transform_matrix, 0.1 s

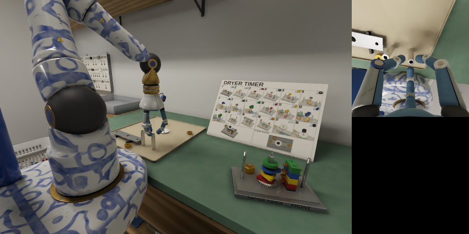R 337 47 86, 0 1 -100, -33 -94 -1, 26, tips 0 -21 147, 18 11 147, -18 11 147. Base. Camera -96 -367 320, 79 55 -29, 57 -82 0
matrix: 0.944 -0.330 -0.003 0.337 -0.330 -0.944 0.008 0.047 -0.006 -0.007 -1.000 0.086; gripper: 0.026; thumb: 0.000 -0.021 0.147; index: 0.018 0.011 0.147; middle: -0.018 0.011 0.147
base: 0.000 0.000 0.000

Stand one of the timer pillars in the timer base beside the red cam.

matrix: 0.944 -0.330 -0.002 0.336 -0.330 -0.944 0.008 0.046 -0.005 -0.007 -1.000 0.076
